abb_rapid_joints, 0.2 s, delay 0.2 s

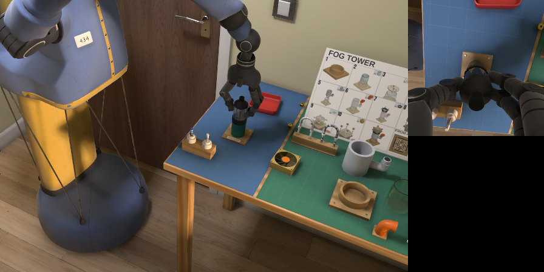R joints 139 -5 -144 104 -24 36 -173, 716 98 122, 0 1 -100, 99 16 0, 38, tips 0 -32 176, 15 29 178, -15 28 178. Torso joints 552. Base. Camera 1231 -1044 1059, -38 66 -65, 85 53 4
MoveAbsJ [138.8,-5.1,-143.7,103.9,-24.3,35.8,-172.6], vmax, fine, tool0;
g_MoveTo 38.3;
Set_thumb [0.0,-32.5,176.2];
Set_index [15.2,29.2,177.9];
Set_middle [-15.2,27.5,177.8];
Set_torso [551.6];
Set_base [0.0,0.0,0.0];

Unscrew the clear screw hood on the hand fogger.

MoveAbsJ [138.8,-4.9,-143.3,104.1,-24.7,35.5,-171.2], vmax, fine, tool0;
g_MoveTo 25.4;
Set_thumb [0.0,-32.1,176.2];
Set_index [15.2,28.7,177.9];
Set_middle [-15.2,27.1,177.8];
Set_base [0.1,0.0,0.0];
